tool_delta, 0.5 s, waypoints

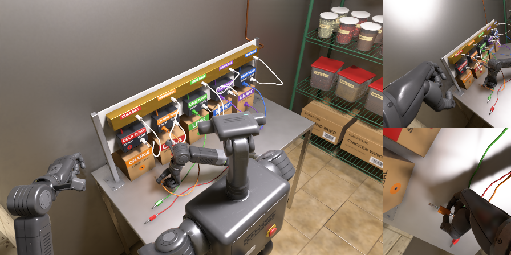R -214 1055 850, -78 52 -34, 40 84 36, 4, tips 18 33 106, 19 59 108, 6 45 62, -10 43 56, -22 42 51. L -362 647 571, 18 88 43, 15 41 -90, 18, tips 17 -24 106, 17 -70 108, 6 -44 74, -10 -40 66, -21 -39 60. Base. Camera 1103, -4 64 77, 100 6 0

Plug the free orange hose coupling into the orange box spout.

R559500523500500499496t501514492i503485492m500500500r500500500l500500500 L500500500500500500501t500500500i500500500m500500500r500500500l500500500 B500500500
